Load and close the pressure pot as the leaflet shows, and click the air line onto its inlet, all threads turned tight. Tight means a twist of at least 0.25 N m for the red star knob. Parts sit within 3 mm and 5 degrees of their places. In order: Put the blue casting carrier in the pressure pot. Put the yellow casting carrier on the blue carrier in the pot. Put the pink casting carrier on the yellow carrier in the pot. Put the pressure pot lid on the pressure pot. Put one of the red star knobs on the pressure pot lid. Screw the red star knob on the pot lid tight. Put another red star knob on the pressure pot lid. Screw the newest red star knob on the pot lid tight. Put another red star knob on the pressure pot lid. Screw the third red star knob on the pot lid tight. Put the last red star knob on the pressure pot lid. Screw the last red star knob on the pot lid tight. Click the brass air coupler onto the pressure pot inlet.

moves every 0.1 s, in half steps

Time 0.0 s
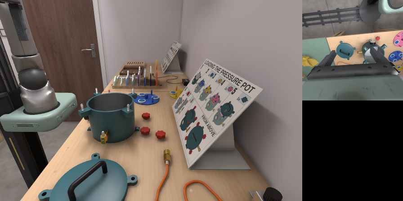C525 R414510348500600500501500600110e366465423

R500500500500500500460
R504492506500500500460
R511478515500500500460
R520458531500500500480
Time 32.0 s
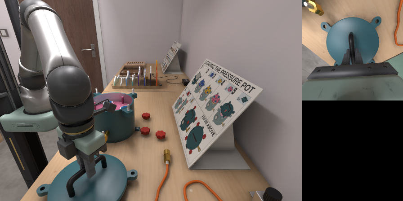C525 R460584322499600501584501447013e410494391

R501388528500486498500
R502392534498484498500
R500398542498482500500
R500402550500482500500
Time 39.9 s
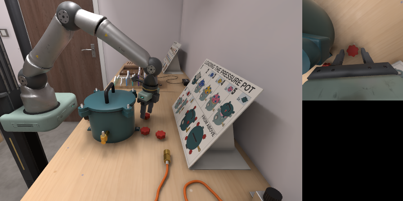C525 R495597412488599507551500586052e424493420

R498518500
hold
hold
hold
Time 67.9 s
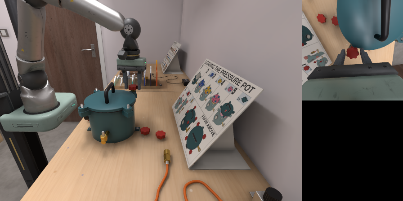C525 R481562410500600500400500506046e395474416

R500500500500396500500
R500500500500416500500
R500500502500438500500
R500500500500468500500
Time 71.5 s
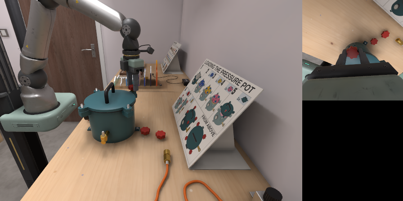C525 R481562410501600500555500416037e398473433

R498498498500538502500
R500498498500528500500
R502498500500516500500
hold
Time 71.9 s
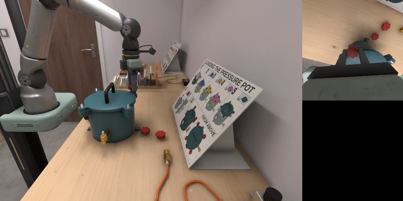C525 R480562410500600500540500408036e399473434

hold
R502498500500516498500
R502498500500532498504
R500498498500530500500
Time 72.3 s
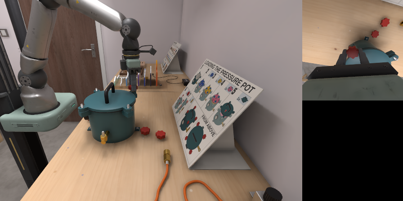C525 R481562410500600500527500404036e399473434

R500500498500522500500
R500500498500516500500
hold
hold
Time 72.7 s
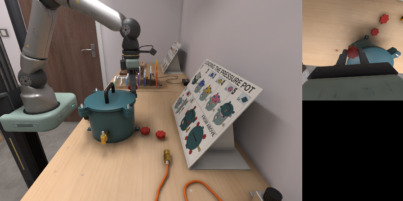C525 R481562410501600500520500402035e399473435

R500500498500504500517
hold
hold
R500500502
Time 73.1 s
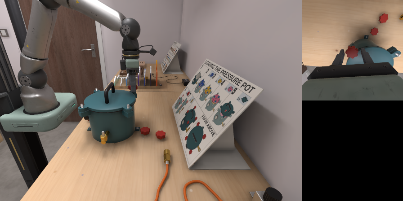C525 R481562409501600500518500402052e399473435

R500496502
R500482500
R504468496500496500500
R511464483502478500500
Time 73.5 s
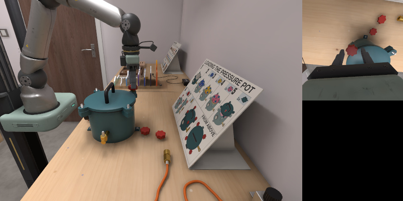C525 R481557409501600501522500402052e398473435

R520466467504458500500
R528478453508440500500
R533492444510428500500
R535502440510422500500
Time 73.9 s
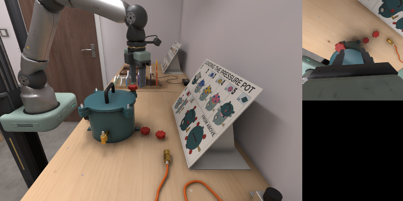C525 R488553398499600506565506424052e404476428

R535504442510420500500
R531510446512420499500
R528518453512420497500
R522528461510420498500e534542448
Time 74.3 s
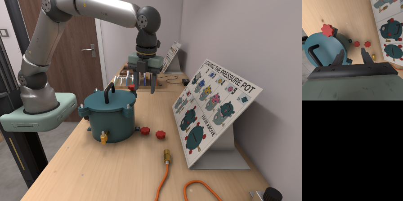C525 R494556386494599513597509477052e415486417

R516536467510420498500
R511546473510422498500
R507552484510422500500
R504560492510420500500
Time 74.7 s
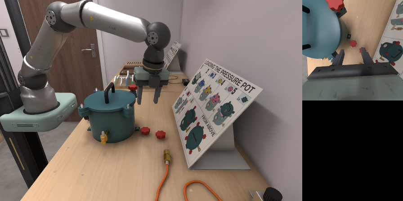C525 R497567382486598514592508538052e421495408

R502568494510420498500
R498570498510422498500
R498568500510424500500
R496564500508434500500
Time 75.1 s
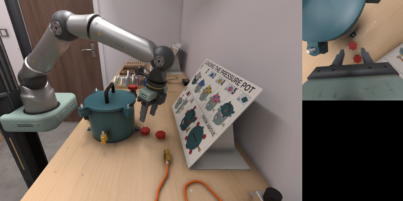C525 R496582381479597511555502584052e426502404

R496558500506450498500
R494546500504474500500
R494534502500492500500
R496520502
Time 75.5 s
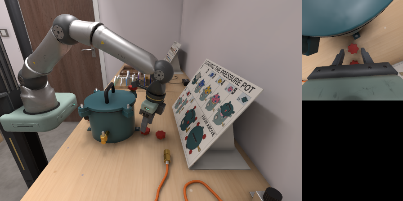C525 R495592381478597509539500592052e427504402

hold
hold
R500514502
R498528504502500500500
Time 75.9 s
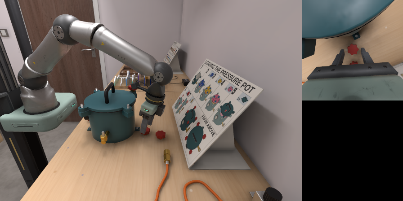C525 R495594382478597509539500592052e428505402

R494532504
R494526502
R496514502
hold
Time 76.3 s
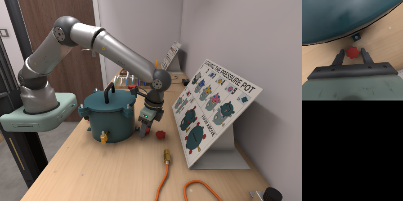C525 R494599382478597510539499592052e428506402

hold
hold
R502500500500500500460
R500500500500500500460
R500500500500500500460
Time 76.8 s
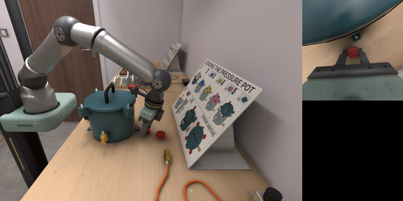C525 R494599382478597510539499592037e428506402

R500500500500500500490
R502498500500500500490
R504482498500500500490
R506462496500498500500
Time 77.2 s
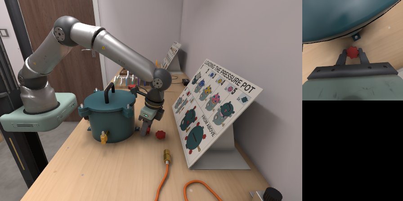C525 R495597382478597510539499592037e428506402

R508436496500486500500
R508414496500470500500
R504402496500454500500
R500398494500442500500
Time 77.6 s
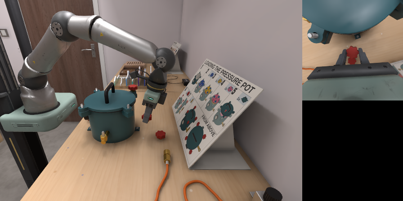C525 R496579381477597505518499598037e426501404

R498398496500436502500
R494400494500434502500
R484404493500428500500
R465408490500422500500e444444507
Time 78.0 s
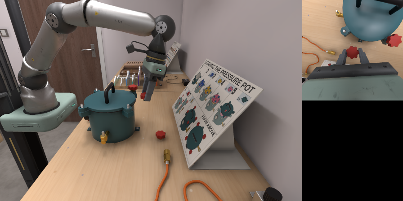C525 R494557380477597493466499594037e420494407

R443426485500418500500
R425446482500418500500
R411468482500424500500
R405486483500430500500
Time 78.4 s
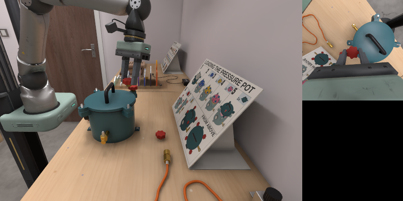C525 R478544376486597480418500557037e399477410

R403498483500428500500
R403506485500426500500
R403514485500434502500
R407522484500444502500
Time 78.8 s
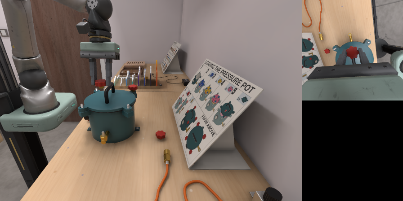C525 R459545373497597476401500512037e376467420

R419536486500446500500
R433548489502448500500
R458546494502468502500
R480536497
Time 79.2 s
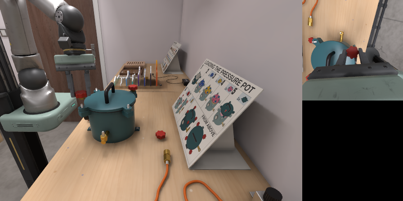C525 R442555370507597477404500472037e367464428

R494520498500498500500
hold
hold
R500500500
hold
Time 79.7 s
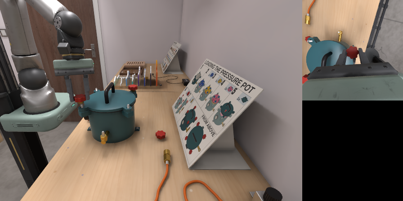C525 R441558370507597477404500471037e367464428

R500504502
R500510504
R500512502
R500510500498500500500
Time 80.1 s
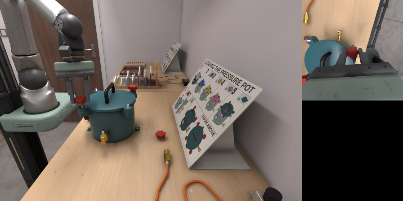C525 R441560370507597477404500471037e367464427

R500510500
R500510502
R500510500
hold
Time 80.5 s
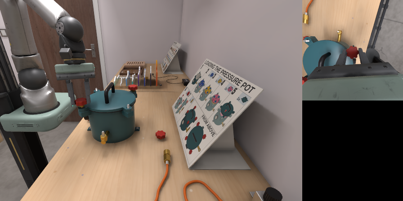C525 R441561370507597476404500471037e368464427

R500500500
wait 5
R500500500500502502510
R500500500502500502500
R500502500506492504500
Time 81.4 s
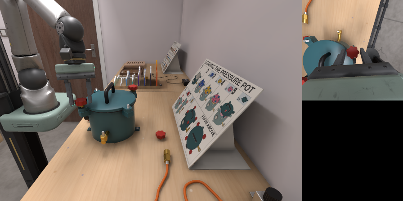C525 R441561370506597477405499470047e368464427

R498502500512486507500
R500504500522484509500
R500506500529486511500
R500504498524492509500
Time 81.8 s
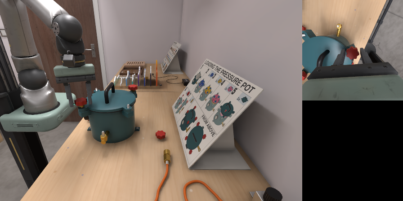C525 R441562370501600495408499460047e371466420

R500502500516496505500
R498500502508500502500
hold
R500500500500500500500
hold
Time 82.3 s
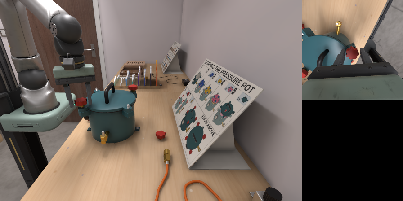C525 R441562370500600500409500459047e373467417

hold
hold
R500500500500524500485
R500500500500554500500
R500500498500582502500
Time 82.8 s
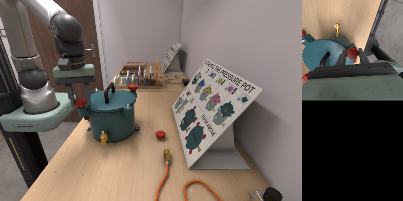C525 R441562370500600500402500478037e373467417

R500500498500604502500
R500500498498612500494
R500500498498614502500
R500500498498614502500
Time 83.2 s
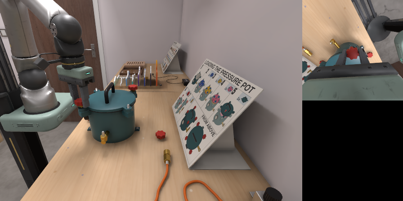C525 R441562370500600501418500558037e374466418

R500500498498616502500
R500500498500616502500
R500500498500614500500
R500500498498614500500
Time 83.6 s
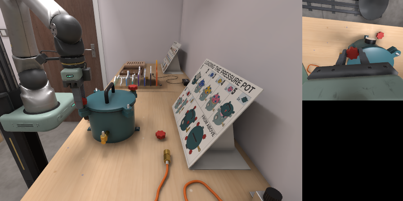C525 R441562370500600500493500600037e375466419

R500500498498616502500
R500500498500616502500
R500500498498614500500
R500500498498614500500
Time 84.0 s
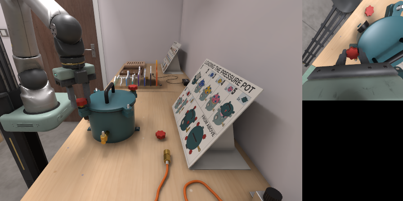C525 R441562371500600501573500568037e376466421

R500498498498614502500
R500498498498614502500
R500498498498616502500e500500498
R500498498498616502500
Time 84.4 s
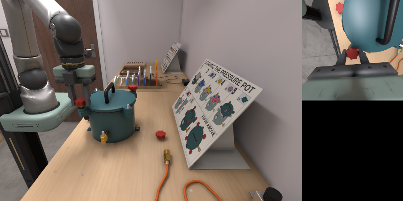C525 R441562371500600501599500486037e376466421

R500498498498614502500
R500498498500614502500
R498498498500614502500
R498498498500614502500
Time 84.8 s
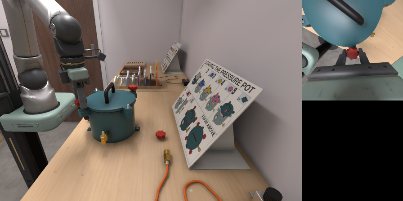C525 R441562371500600500552500414037e377466422

R498498498500612502500
R498498498500590502500
R498498498500560502510
R498498498500510502509
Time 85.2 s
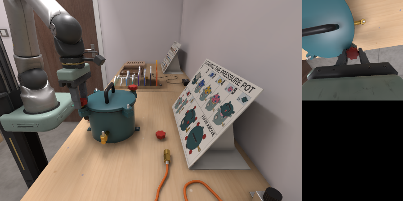C525 R441562370500600500491500400037e377466423

R500498500500460502500
R502500502500420500500
R500502500502396500500
R498500500502388500500
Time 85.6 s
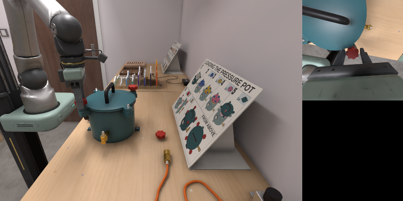C525 R441562370499600500539500408046e377466422

R500500500502386500500
R500500500500384500500
R500500500500384500500
R500500500502386500500
